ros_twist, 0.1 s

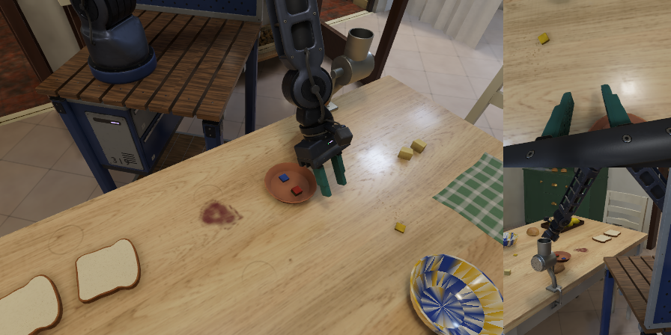R 482 591 72, 32 42 -85, 79 -62 -1, 40. Camera 939 499 604, -65 -13 -75, -21 98 2

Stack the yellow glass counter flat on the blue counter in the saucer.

twist: {linear: {x: 0.045, y: 0.229, z: -0.022}, angular: {x: 0.30, y: -0.17, z: 0.44}}
gripper: {position: 0.040}
